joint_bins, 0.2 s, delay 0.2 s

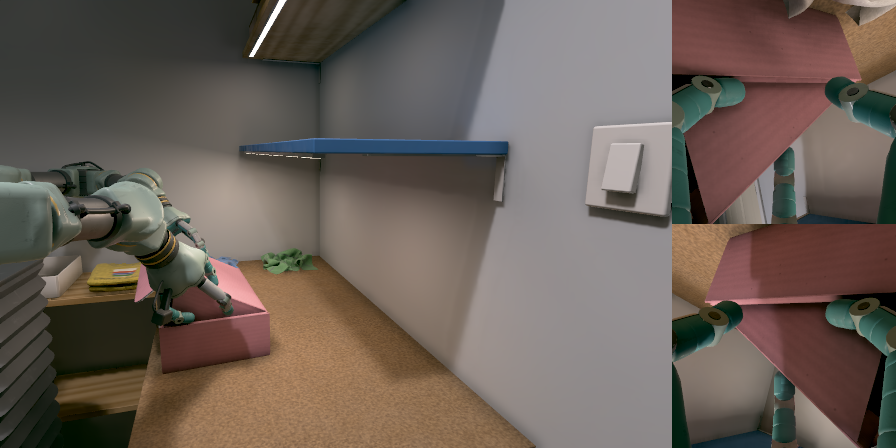R joints 95 41 -100 116 -123 51 117, 530 -44 121, 39 55 -74, -73 68 12, 67, tips 0 -41 146, 36 21 147, -36 21 146. L joints 79 77 -81 128 -121 58 103, 481 276 119, 54 -40 -74, 49 87 -11, 66, tips 0 41 147, 34 -20 146, -37 -21 147. Torso joints 264. Base. Camera 584 -785 385, 23 96 -17, 97 -23 1

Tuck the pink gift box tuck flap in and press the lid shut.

129 129 128 128 131 128 126 115 128 128 128 128 128 128 128 128 128 128 128 128 128 128 128 128 118 128 128 128 128 128 128 129 128 127 128 128 128 128
